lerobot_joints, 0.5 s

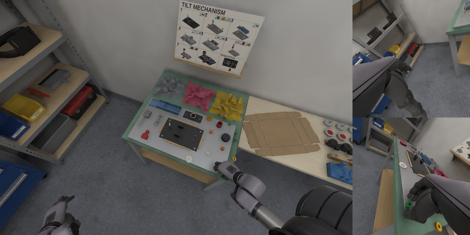R joints -47 11 110 1 -22 10, 200 -322 793, 7 0 -100, 100 0 7, 29, tips 15 25 125, 22 69 126, 5 69 125, -11 40 66, -27 38 59. L joints -5 14 106 11 -63 4, 456 338 889, 0 0 -100, -100 0 0, 96, tips 15 12 123, 26 -105 124, 5 -106 125, -16 -106 122, -40 -102 103. Torso joints 571. Base. Head -36 60. Camera 214 -39 1668, 41 -29 -87, -58 -81 0
{"right_j1.pos": -47.0, "right_j2.pos": 11.3, "right_j3.pos": 110.0, "right_j4.pos": 0.8, "right_j5.pos": -22.1, "right_j6.pos": 10.3, "right_grip.pos": 30, "right_thumb_x.pos": 14.6, "right_thumb_y.pos": 25.0, "right_thumb_z.pos": 124.6, "right_index_x.pos": 22.5, "right_index_y.pos": 69.1, "right_index_z.pos": 125.5, "right_middle_x.pos": 5.0, "right_middle_y.pos": 68.9, "right_middle_z.pos": 125.0, "right_ring_x.pos": -11.3, "right_ring_y.pos": 40.0, "right_ring_z.pos": 65.8, "right_little_x.pos": -27.0, "right_little_y.pos": 37.5, "right_little_z.pos": 59.3, "left_j1.pos": -5.4, "left_j2.pos": 13.6, "left_j3.pos": 105.6, "left_j4.pos": 11.3, "left_j5.pos": -62.8, "left_j6.pos": 4.1, "left_grip.pos": 100, "left_thumb_x.pos": 15.0, "left_thumb_y.pos": 12.0, "left_thumb_z.pos": 123.1, "left_index_x.pos": 25.9, "left_index_y.pos": -105.4, "left_index_z.pos": 124.4, "left_middle_x.pos": 5.0, "left_middle_y.pos": -106.2, "left_middle_z.pos": 125.3, "left_ring_x.pos": -16.1, "left_ring_y.pos": -106.3, "left_ring_z.pos": 121.7, "left_little_x.pos": -39.7, "left_little_y.pos": -102.0, "left_little_z.pos": 103.2, "t1.pos": 571.2, "forward.pos": 0.0, "left.pos": 0.0, "turn_left.pos": 0.0, "pan.pos": -35.5, "tilt.pos": 60.1}

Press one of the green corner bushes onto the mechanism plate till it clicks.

{"right_j1.pos": -47.0, "right_j2.pos": 11.3, "right_j3.pos": 110.0, "right_j4.pos": 0.8, "right_j5.pos": -22.1, "right_j6.pos": 10.3, "right_grip.pos": 14, "right_thumb_x.pos": 14.6, "right_thumb_y.pos": 32.9, "right_thumb_z.pos": 124.6, "right_index_x.pos": 21.3, "right_index_y.pos": 60.5, "right_index_z.pos": 125.6, "right_middle_x.pos": 5.0, "right_middle_y.pos": 59.2, "right_middle_z.pos": 125.1, "right_ring_x.pos": -11.3, "right_ring_y.pos": 40.0, "right_ring_z.pos": 65.9, "right_little_x.pos": -27.0, "right_little_y.pos": 37.5, "right_little_z.pos": 58.6, "left_j1.pos": -5.4, "left_j2.pos": 13.6, "left_j3.pos": 105.6, "left_j4.pos": 11.3, "left_j5.pos": -62.8, "left_j6.pos": 4.1, "left_grip.pos": 100, "left_thumb_x.pos": 15.0, "left_thumb_y.pos": 12.0, "left_thumb_z.pos": 123.1, "left_index_x.pos": 25.9, "left_index_y.pos": -105.4, "left_index_z.pos": 124.4, "left_middle_x.pos": 5.0, "left_middle_y.pos": -106.2, "left_middle_z.pos": 125.3, "left_ring_x.pos": -16.1, "left_ring_y.pos": -106.3, "left_ring_z.pos": 121.7, "left_little_x.pos": -39.7, "left_little_y.pos": -102.0, "left_little_z.pos": 103.2, "t1.pos": 571.2, "forward.pos": -0.1, "left.pos": -0.1, "turn_left.pos": 0.0, "pan.pos": -35.4, "tilt.pos": 60.1}
